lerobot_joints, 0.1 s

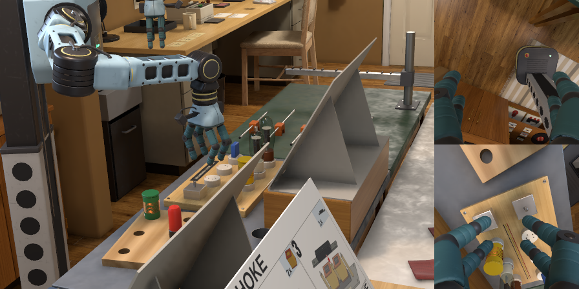R joints 52 79 -62 113 -99 84 78, 420 -344 138, -1 1 -100, -70 72 2, 38, tips 18 -27 131, 19 27 131, -19 27 131, -19 -27 131. L joints 89 106 -68 146 -73 101 -47, 274 341 284, 0 0 -100, 1 -100 0, 112, tips 19 66 131, 19 -66 131, -19 -66 131, -19 66 131. Torso joints 759. Base. Camera 436 -1952 754, 1 94 -34, 100 -2 -5
{"right_j1.pos": 52.4, "right_j2.pos": 78.8, "right_j3.pos": -62.1, "right_j4.pos": 113.0, "right_j5.pos": -98.7, "right_j6.pos": 83.6, "right_j7.pos": 78.5, "right_grip.pos": 34, "right_thumb_x.pos": 18.3, "right_thumb_y.pos": -26.7, "right_thumb_z.pos": 130.9, "right_index_x.pos": 18.6, "right_index_y.pos": 27.4, "right_index_z.pos": 131.1, "right_middle_x.pos": -18.6, "right_middle_y.pos": 26.7, "right_middle_z.pos": 130.9, "right_ring_x.pos": -18.6, "right_ring_y.pos": -26.5, "right_ring_z.pos": 130.7, "left_j1.pos": 89.4, "left_j2.pos": 106.0, "left_j3.pos": -68.2, "left_j4.pos": 146.4, "left_j5.pos": -72.7, "left_j6.pos": 101.2, "left_j7.pos": -47.2, "left_grip.pos": 100, "left_thumb_x.pos": 18.6, "left_thumb_y.pos": 66.1, "left_thumb_z.pos": 131.0, "left_index_x.pos": 18.6, "left_index_y.pos": -66.1, "left_index_z.pos": 131.0, "left_middle_x.pos": -18.6, "left_middle_y.pos": -66.1, "left_middle_z.pos": 131.0, "left_ring_x.pos": -18.6, "left_ring_y.pos": 66.1, "left_ring_z.pos": 131.0, "t1.pos": 759.1, "forward.pos": 0.0, "left.pos": 0.0, "turn_left.pos": 0.0}

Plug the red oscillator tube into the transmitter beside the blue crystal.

{"right_j1.pos": 49.1, "right_j2.pos": 89.7, "right_j3.pos": -62.6, "right_j4.pos": 110.8, "right_j5.pos": -94.0, "right_j6.pos": 76.5, "right_j7.pos": 73.0, "right_grip.pos": 34, "right_thumb_x.pos": 18.3, "right_thumb_y.pos": -26.5, "right_thumb_z.pos": 131.3, "right_index_x.pos": 18.6, "right_index_y.pos": 27.3, "right_index_z.pos": 131.1, "right_middle_x.pos": -18.6, "right_middle_y.pos": 27.0, "right_middle_z.pos": 130.9, "right_ring_x.pos": -18.6, "right_ring_y.pos": -26.0, "right_ring_z.pos": 130.5, "left_j1.pos": 89.4, "left_j2.pos": 106.0, "left_j3.pos": -68.2, "left_j4.pos": 147.4, "left_j5.pos": -72.7, "left_j6.pos": 101.2, "left_j7.pos": -47.2, "left_grip.pos": 100, "left_thumb_x.pos": 18.6, "left_thumb_y.pos": 66.1, "left_thumb_z.pos": 131.0, "left_index_x.pos": 18.6, "left_index_y.pos": -66.1, "left_index_z.pos": 131.0, "left_middle_x.pos": -18.6, "left_middle_y.pos": -66.1, "left_middle_z.pos": 131.0, "left_ring_x.pos": -18.6, "left_ring_y.pos": 66.2, "left_ring_z.pos": 131.0, "t1.pos": 759.1, "forward.pos": -0.1, "left.pos": 0.1, "turn_left.pos": 0.0}
